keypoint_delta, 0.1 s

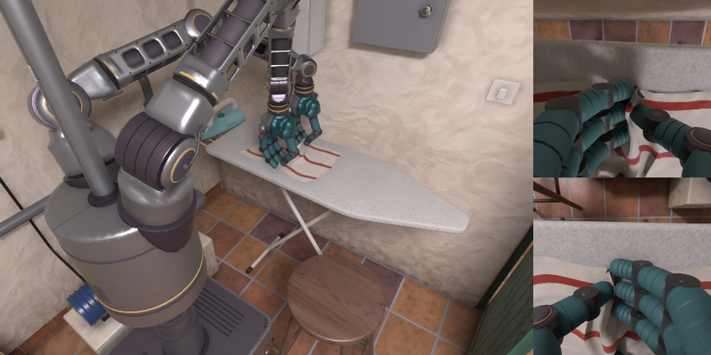R 12 839 1141, -2 100 1, -81 -2 59, 0, tips 0 -27 228, 37 -4 230, 0 1 233, -37 -4 230. L 125 840 1289, -1 100 1, 81 1 -58, 0, tips 0 26 229, 37 5 231, 0 -2 233, -37 4 231. Camera 1747, -3 64 77, 100 5 0

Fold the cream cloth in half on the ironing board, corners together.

R502477498t500506498i500500500m500494498r500501500 L500478497505501503505501503t500494498i500500500m500507497r500500500
